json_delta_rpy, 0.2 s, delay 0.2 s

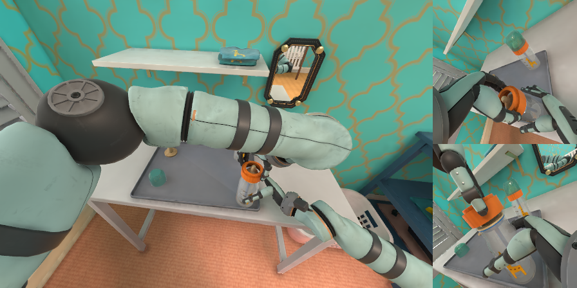R 473 -132 83, 18 95 -26, 98 -19 0, 81, tips 13 -10 103, 18 89 104, 3 90 105. L 472 -142 167, 0 0 -100, -87 -50 0, 52, tips 13 -6 105, 18 -71 106, 3 -71 106. Camera 218 -11 488, 75 -8 -66, -9 -100 2

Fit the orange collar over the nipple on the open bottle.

{"right": {"position": {"x": 0.3, "y": 2.8, "z": -0.7}}, "left": {"position": {"x": 0.2, "y": -0.1, "z": -8.7}, "grip": 0.46, "thumb": {"thumb_x": -1.9, "thumb_y": 9.3, "thumb_z": 4.0}, "index": {"index_x": -0.1, "index_y": -6.5, "index_z": 1.7}, "middle": {"middle_x": 0.2, "middle_y": -3.7, "middle_z": 1.0}}}
